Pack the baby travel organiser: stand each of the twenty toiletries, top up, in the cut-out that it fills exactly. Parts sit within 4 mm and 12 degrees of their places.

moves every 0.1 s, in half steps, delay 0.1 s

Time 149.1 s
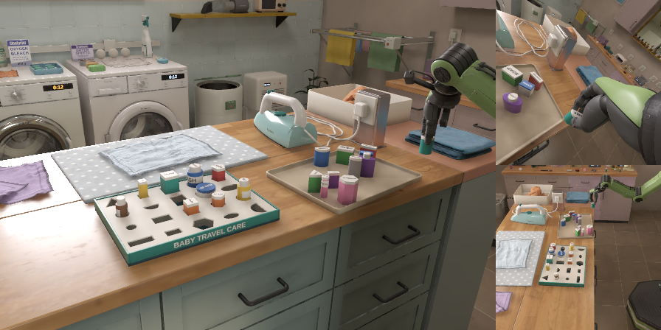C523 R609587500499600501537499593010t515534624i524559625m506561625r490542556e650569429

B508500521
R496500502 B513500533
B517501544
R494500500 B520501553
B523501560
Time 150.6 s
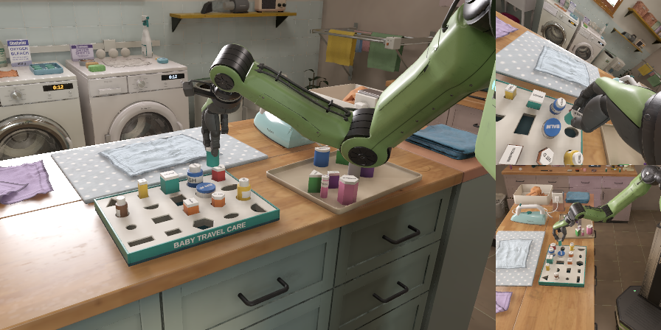C523 R475587471499600500471500596010t515534624i524559625m506561625r490542556e555569442

B520501551
B516501541
R502500502 B512501531
B508501522
hold
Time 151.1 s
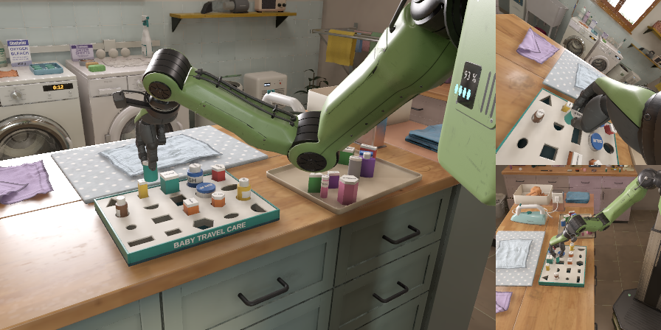C523 R448587452499600500457499590010t515534624i524559625m506561625r490542556e529569435

hold
hold
R502500500
hold
R498500500500502500500
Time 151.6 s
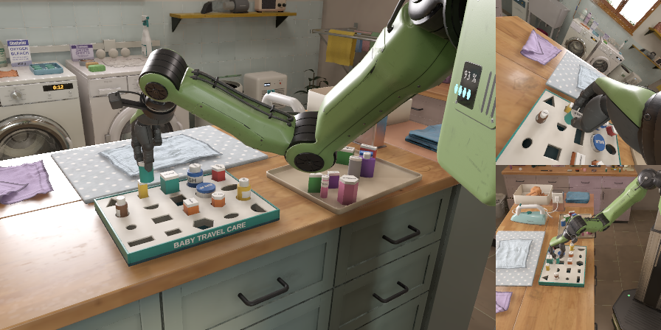C523 R448587451499600500456499590010t515534624i524559625m506561625r490542556e527569434

hold
R502498500500500500500
hold
R500500500
hold
R502504502
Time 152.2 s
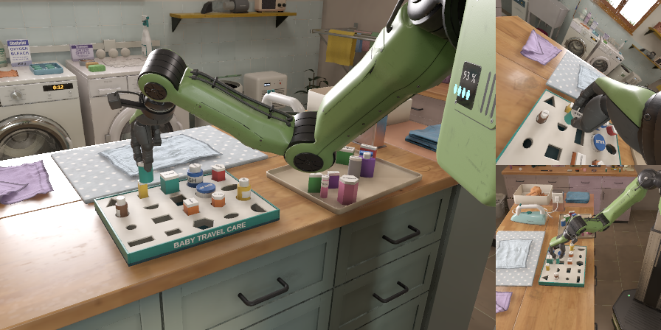C523 R447587451499600500456499590010t515534624i524559625m506561625r490542556e527569434

R507512508502502500500
R507530510
R505554508498500502500
R502564502
R502550500498498500500
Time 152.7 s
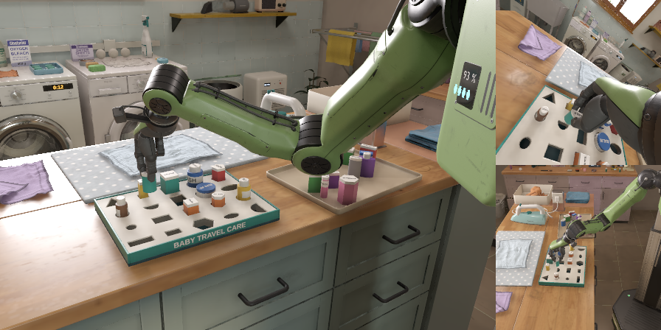C523 R449596453499600500457499590010t515534624i524559625m506561625r490542556e530570434

R500530500
R500514500
R500506500
R500502498500500500500
Rt502511497r500501500
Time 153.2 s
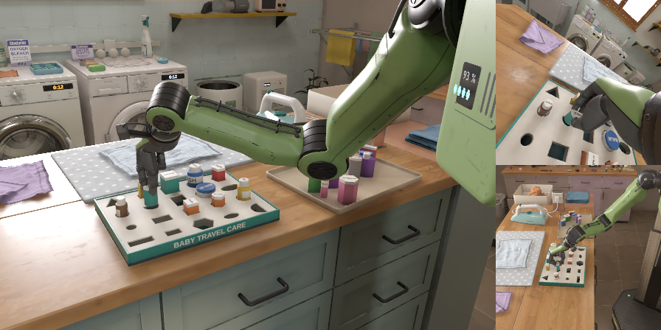C523 R449601453499600499456500590010t515534624i524559625m506561625r490542556e533572433

hold
hold
R500500500
R500506500498502502500
R500510500
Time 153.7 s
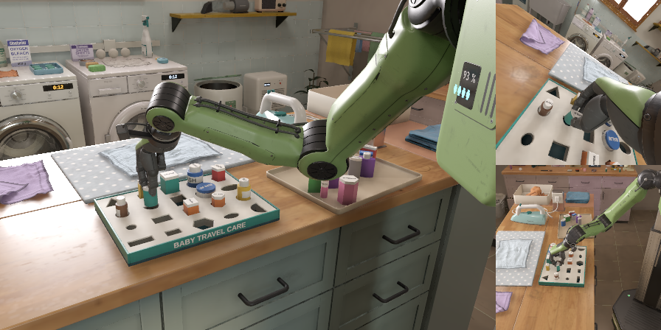C523 R449602453498600499456500590011t515534624i524559625m506561625r490543556e533572433

R500512500
R500510500
R500510500
R500510500
R500512500
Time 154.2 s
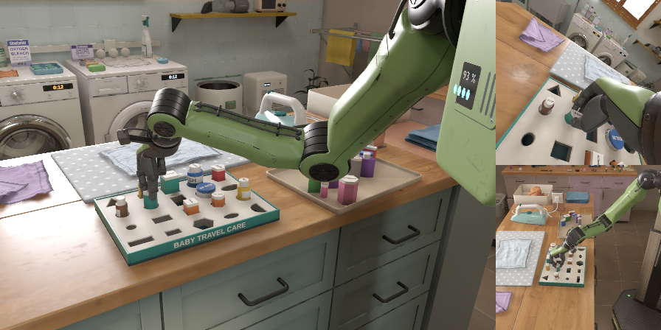C523 R449605453498600498456501590011t515534624i524559625m506561625r490543556e534573433

R500512500
R500512500500500500500
R500508498
hold
hold
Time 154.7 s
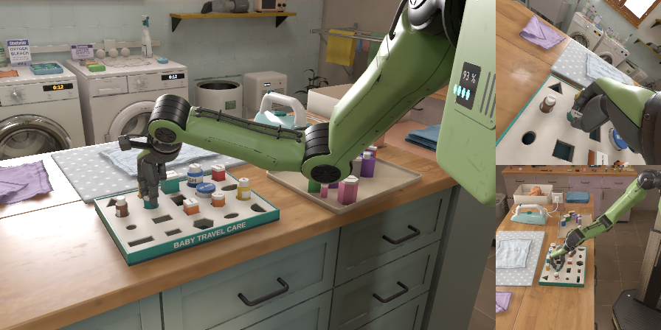C523 R449607453498600497456501590011t515534624i524559625m506561625r490543556e534573432

R500500500500500500500t501509497i499495498m500495498
R500498500t500503499i499498499m500498499
R500496500t500499500i500501500m500501500
R500494500t500498500i500502500m500502500
R500486500t500497500i500503500m500504500
R498476502502502500500t500496500i500504500m500504500
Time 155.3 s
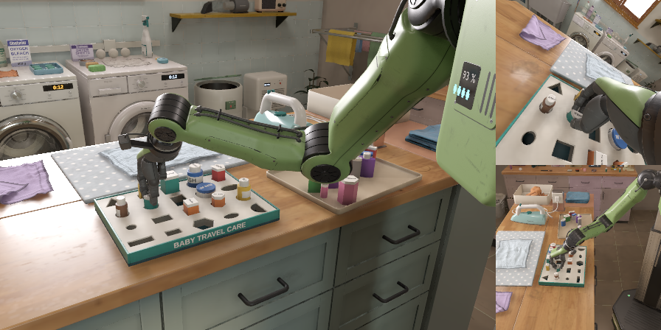C523 R449607453498600498456501590014t515532625i524560625m507562625r490543556e534573432

R493458517502506500500i500505500r500498504
R487450535502514498500i500503500m500501500r500497506
R479460568500524496500r500497507
R475478596498532494500r500499506
R482490608496536496500r500500504
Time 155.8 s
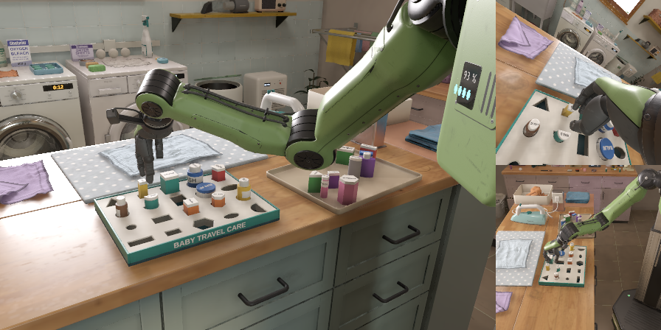C523 R444597466500600498472502596022t515528625i524565625m507565625r490540563e524565436

R492496607494538496500
R503498596494534496500r500500501
R510498581494530498500r500500501
R513500557496524500500
R511500535498516500500
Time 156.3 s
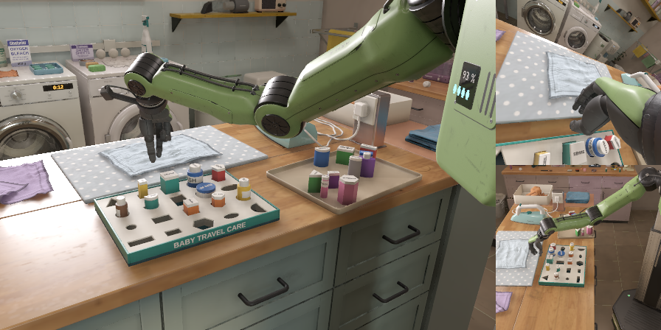C523 R444596488501600492499508600022t515528625i524565625m507565625r490540566e515554440

R507500515
R504498504500502500500
hold
hold
R500500500 B499500499
B497500493
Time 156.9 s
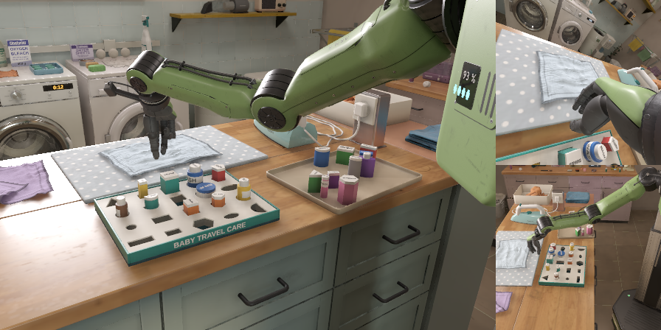C523 R445596491501600491504509600022t515528625i524565625m507565625r490540566e513551441

B492500481
B485500468
R506498503 B479501457
B474501450
R504498501500500500500 B471501443
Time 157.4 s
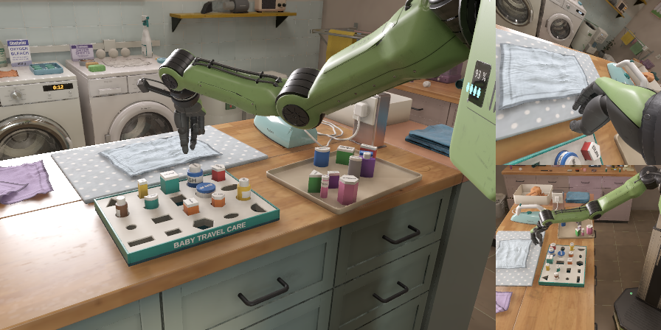C523 R472596507500600491516509598022t515528625i524565625m507565625r490540566e537551450

B468501437
B467501430
R502498499 B467502428
B468502429
B470501435
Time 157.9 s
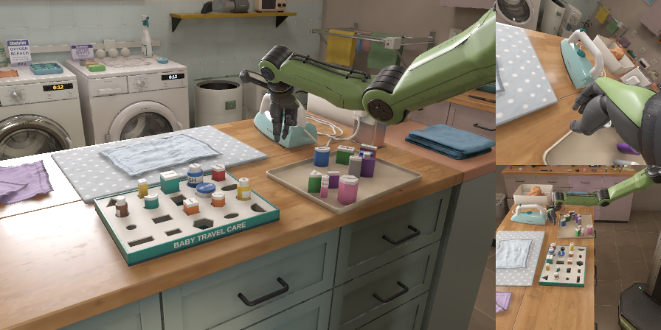C523 R527596526498600491538509592022t515528625i524565625m507565625r490540566e573551456

B473501443
B477501450
B482500460
R497500500 B489500474
B495500486
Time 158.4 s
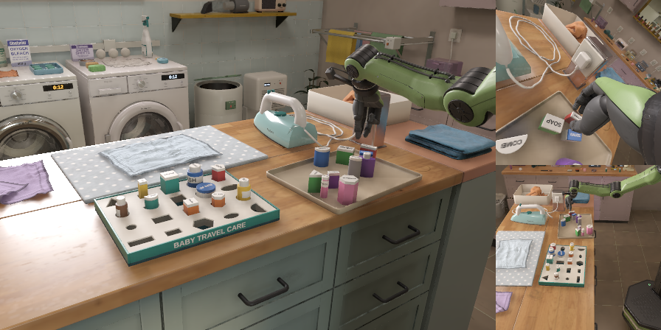C523 R580596533496600492557509582022t515528625i524565625m507565625r490540566e610551454

R492502499
hold
hold
hold
hold
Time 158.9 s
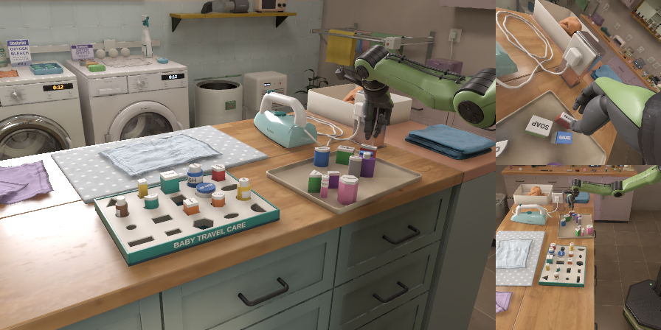C523 R584596533496600492558509581022t515528625i524565625m507565625r490540566e613551454

hold
hold
R496510501500498500500
R493522501500498503500
R494536499
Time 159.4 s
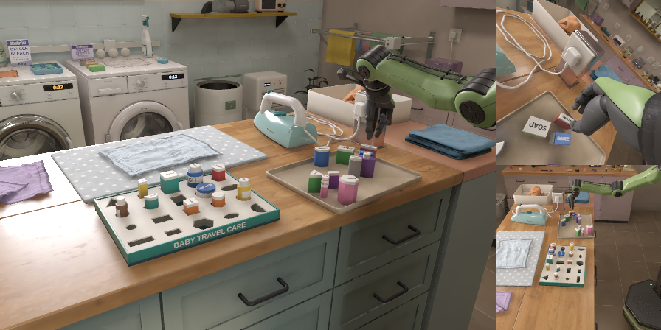C523 R585597533496600492558509581022t515528625i524565625m507565625r490540566e613551454

R497540500500498503500
R497534500
R500522500t500505500i500496500m500496500
R500510500t500506500m500495500
R500504500i500495500m500495500
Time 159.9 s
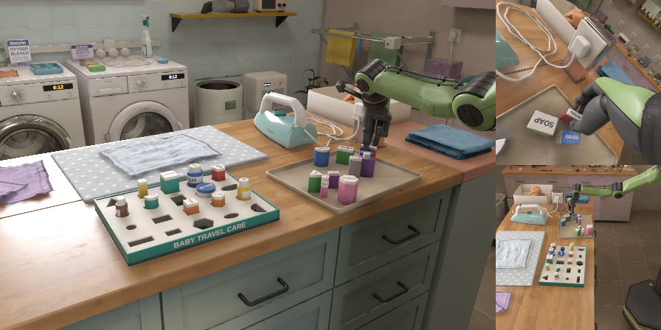C523 R584606533494599491557511582018t515530625i524563625m507564625r490540566e612553452

R499502498t500505500i500495500m500495500
Rt500501500i500495500m500494500
R500502500t500503499i500499499m500499499
Rt501508497i499499499m500498498r500500499
Rt501513496i499498499m499498498r500500497
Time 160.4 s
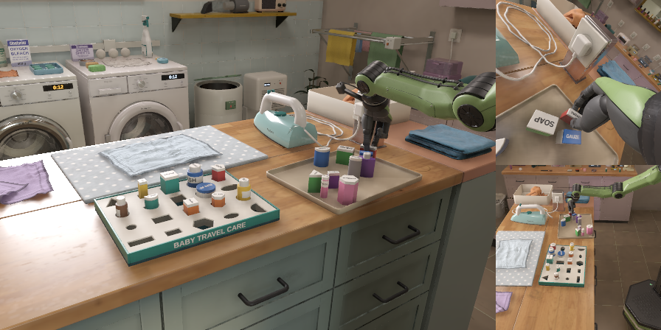C523 R584606533494599492557511582012t515532625i524559625m507559626r490540566e612553452

Rt501513496i499495499m499495498
R499498498t501511497i499494498r500500497
R499490498r500500497
R500478500
R498454501500502497500r500500497
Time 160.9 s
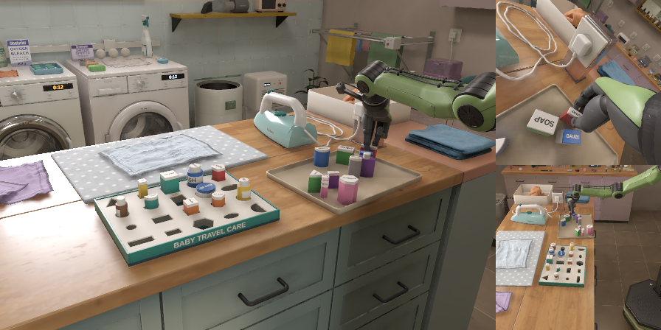C523 R584606532494599491557511582010t515535624i524559625m506560625r490540562e612553452

R497436500500500497500
R485424491500496497500r500501497
R471424477500488497500
R449444459500480497500
R434470440499472498500r500501498
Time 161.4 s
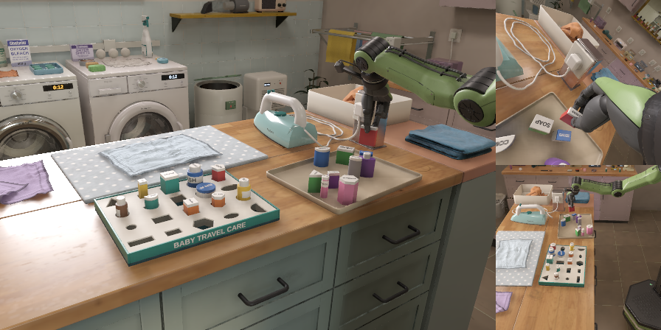C523 R580588530496600492553509585010t515535624i524559625m506560625r490541558e612552453

R429490426500468500500
R432496424500466500500
R443500428500470500500r500501499
R452500436498476501500
R467502452498482501500
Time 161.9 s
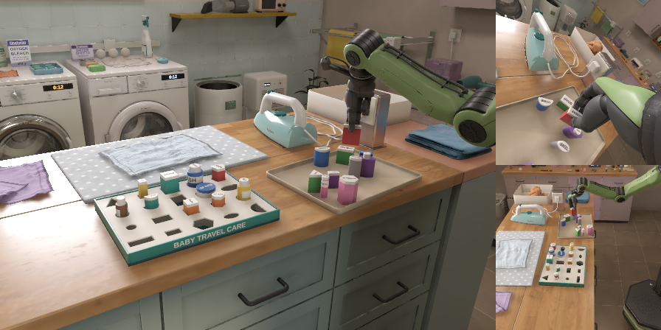C523 R565585513499600492530508595010t515535624i524559625m506560625r490542556e611560447

R478500469498488501500
R488500484
R495500494
hold
hold
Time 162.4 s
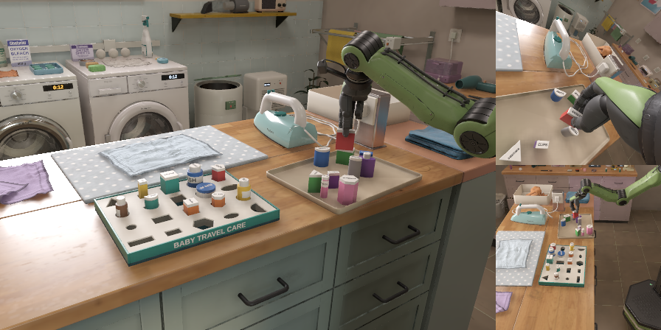C523 R560586505499600491521509597010t515535624i524559625m506560625r490543556e610563444

hold
hold
R498500501
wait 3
B500500503
B501500511
B502500522
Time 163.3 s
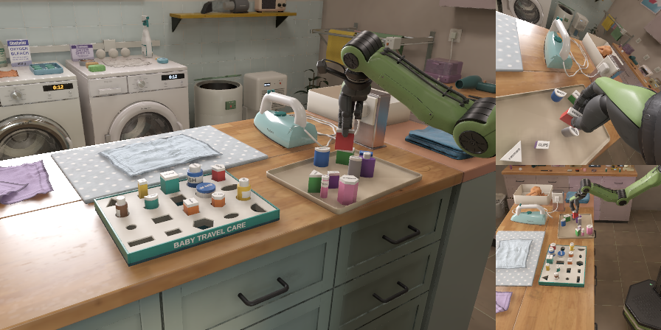C523 R559586505499600491521509597010t515535624i524559625m506560625r490543556e610563444

R496500498 B504500534
B505500545
B505500555
R497500499500498500500 B506500563
R499498498 B507500570
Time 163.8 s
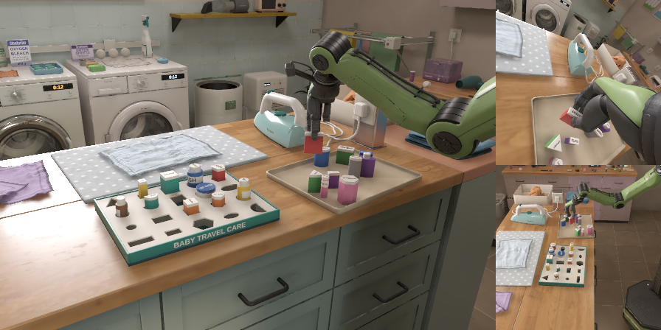C523 R535586497500600491507509599010t515535624i524559625m506560625r490543556e594563443

B508501575
B508501579
R499500498 B508501581
B507501580
B507501578
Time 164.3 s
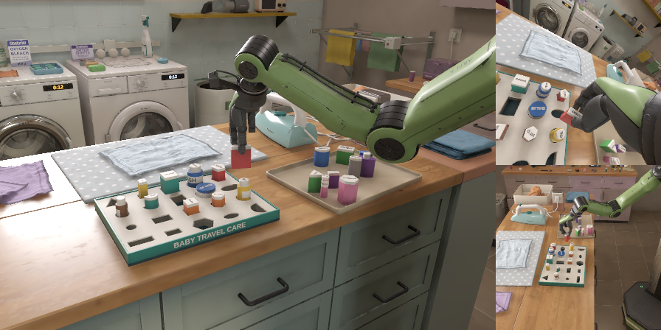C523 R490586470503600491479509597010t515535624i524559625m506560625r490543556e562563434

B507501575
Rt500510497 B507501570
B507501563
B506500554
B504500544
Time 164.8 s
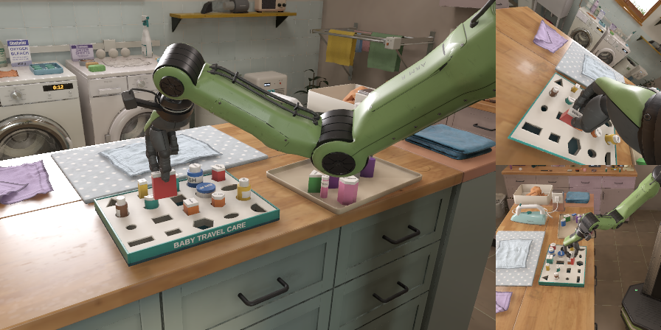C523 R456586432505600492454509588010t514535624i524559625m506560625r490543556e535563417

R502498502 B503500535
B502500524
R502500502 B501500512
R502500502500502502500
hold
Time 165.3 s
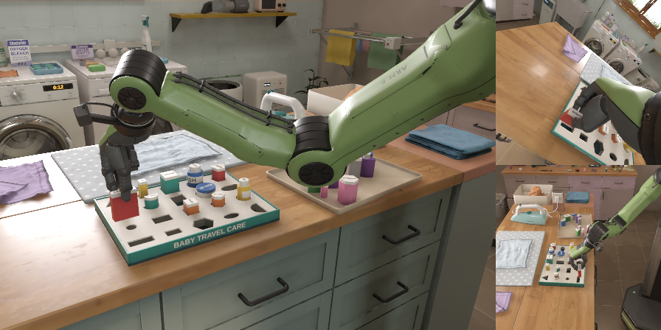C523 R446586415506600493444509583010t514535624i524559625m506560625r490543556e525563408

R500498500500500500500
hold
hold
hold
hold
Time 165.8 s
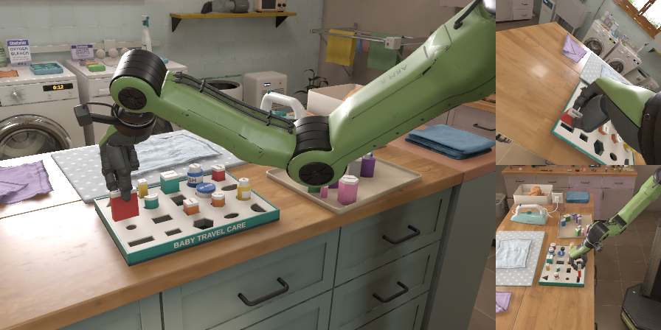C523 R446586415505600493445509583010t514535624i524559625m506560625r490543556e525563408

R513500512504502501500
R523508523506504503500
R523538525506504503500
R518566518
R509566509500502502500
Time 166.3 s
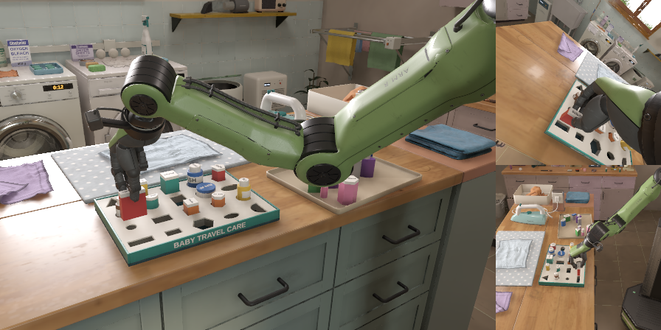C523 R449589419504600496446505584010t514535624i524559625m506560625r490543556e529565412

R504548502
R500526500
R500510498
hold
hold
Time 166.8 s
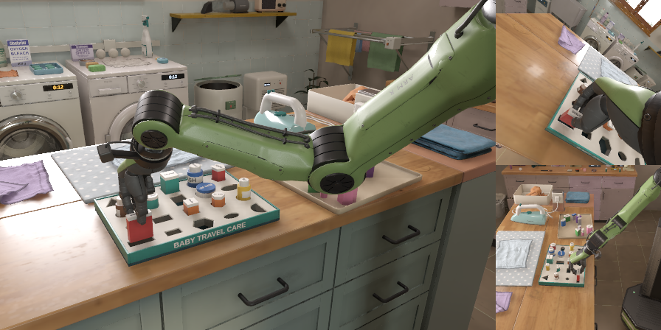C523 R450600420503600496447505585010t514535624i524559625m506560625r490543556e534568412

R500500500
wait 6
R500502500
R500506500498502498500t502510497m500494497
R500510500498504498500
R500510500
R500512500
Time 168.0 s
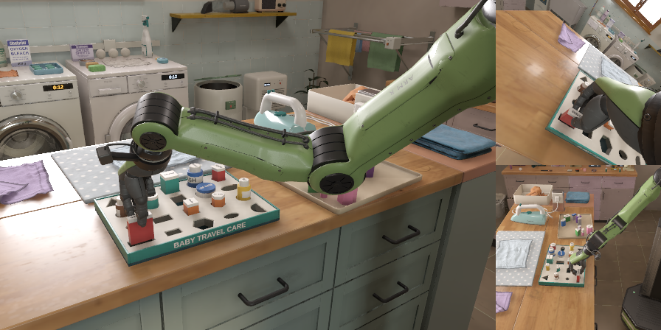C523 R450601420504600495448506585010t515535624i524559625m506559625r490543556e533568411

R500512500
R500512498500500500500
R500512498
R500512500500500500500
R500510500
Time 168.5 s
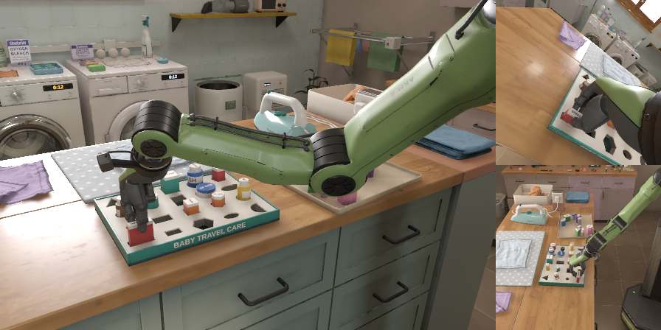C523 R450604420504600494448507585010t515535624i524559625m506559625r490543556e534569411

R500508500
R500504500500500500500
hold
hold
R500500500t500505499i499497499m500497499
R500498500t501500500i500500501m500500501
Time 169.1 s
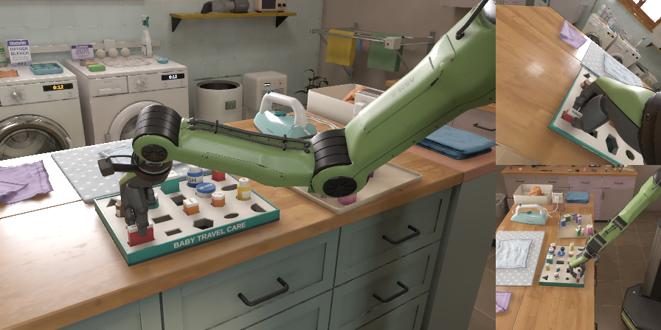C523 R450606420504600494448507585010t515534624i524559625m506559625r490543556e534569411

R500498500t500499500i500502500m500502500
R500496500t500497500i500503500m500503500
R500488500t500497499i500504499m500504499
R500476500502500500500t500497500
R503458508504500499500t500497500i500502500m500502500r500498504
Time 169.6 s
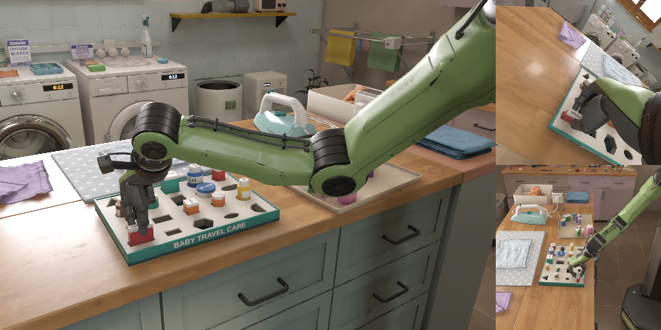C523 R450604420504600494448507585017t515531624i524563625m506563625r490543556e534569411

R509446523508500497500t500497500i500502500m500502500r500499505
R518458547515496494500r500499505
R524480564519494492500r500499506
R521494557515496494500r500499505
R515498538511498495500r500499504
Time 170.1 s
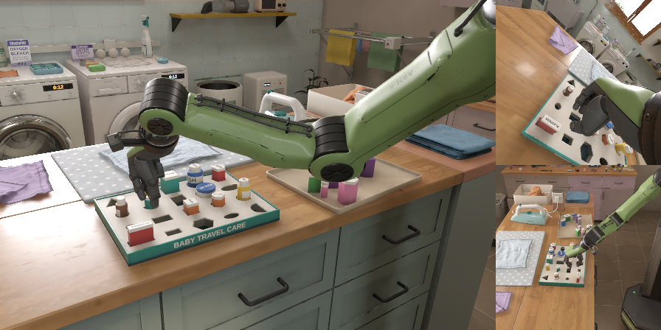C523 R454595431508599506446500584023t514528624i524565625m506565625r490541563e535566417

R508500519r500500502
R503500506
hold
hold
B498500496
B491500486
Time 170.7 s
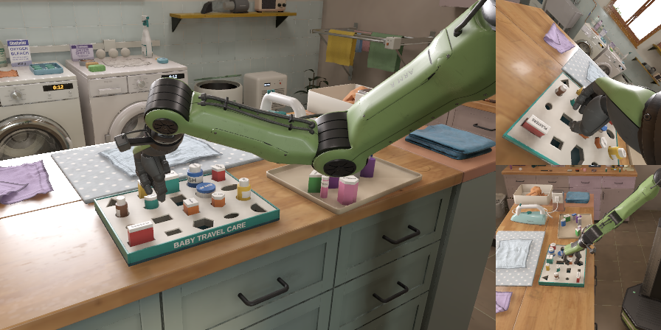C523 R456595435510599509446498584023t514528624i524565625m506565625r490540566e537565420

B481500470
R506498503 B472501454
R508496505 B464502440
B459503432
R502498500 B456503430
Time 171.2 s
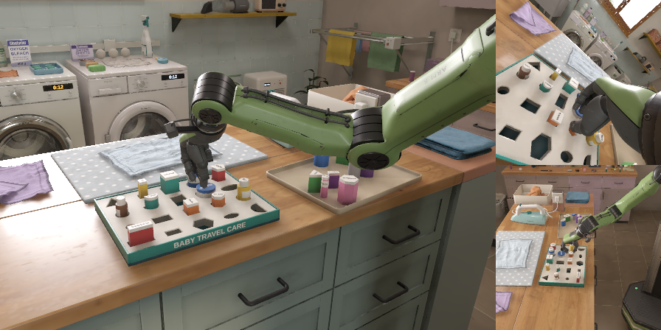C523 R485595459511599508459498591023t515528624i524565625m506565625r490540566e567565434

B456503429
B458503432
B462502438
R500500498 B468502449
B476501463
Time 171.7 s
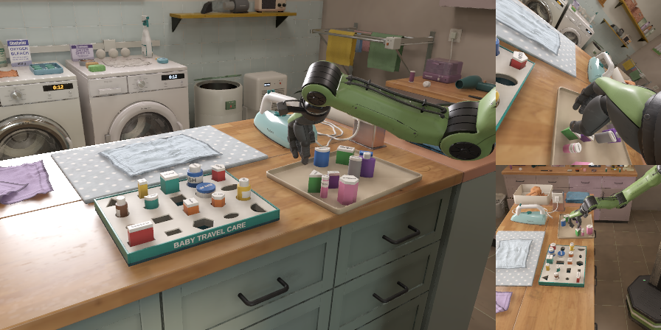C523 R535595486512599505481498598023t515528624i524565625m506565625r490540566e605565443

B486501478
R495500497
R493500498
hold
hold
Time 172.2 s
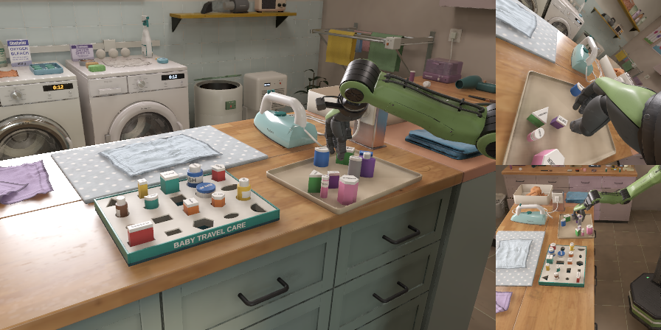C523 R552595492512599504488498599023t515528624i524565625m506565625r490540566e619565443

hold
hold
hold
hold
R497516499499500503500
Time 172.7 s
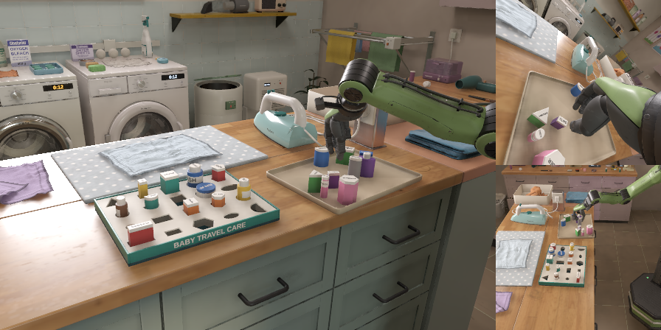C523 R553595492513599504488498599023t515528624i524565625m506565625r490540566e619565444

R495532498
R495548498497498503500
R497556499497498503500
R500548500
R500532500499500503500t500503500i500498500m500497500
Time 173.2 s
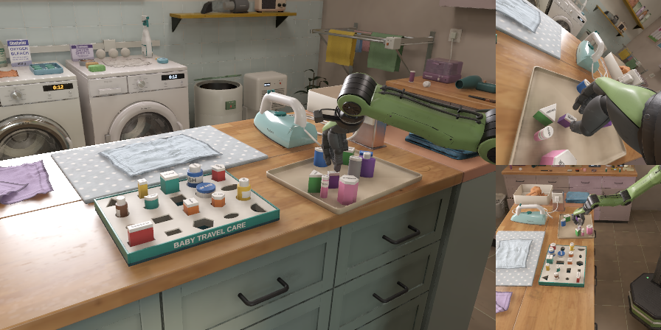C523 R552604492511599502487499599023t515528624i524565625m506565625r490540566e620567441

R500514500t500504500i500497500m500496500
hold
R500502500t500504500i500497500m500496500
Rt500503500i500497500m500496500
Rt500503500i500497500m500496500
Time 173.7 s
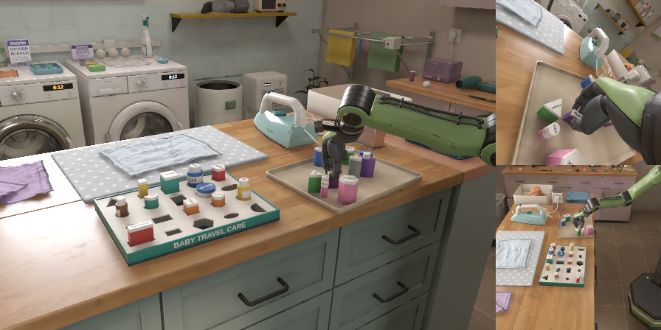C523 R552608492509600501487500599015t515532624i524562625m506561625r490540566e620568440

R499500498t500499500i500497500m500501500
Ri500496500m500501500
hold
Rt501505499i500501500m500497500
Rt501510497i499500499m500495498r500500498
